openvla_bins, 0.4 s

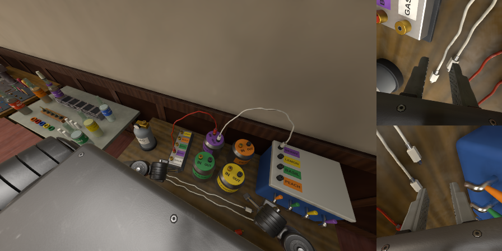R 356 408 604, 37 41 84, 52 -83 18, 31. L -146 267 757, -8 31 95, -22 92 -32, 31. Base. Camera 1611, 0 -64 -77

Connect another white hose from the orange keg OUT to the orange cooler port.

147 167 139 75 135 107 72 102 142 147 111 95 167 72 128 128 128
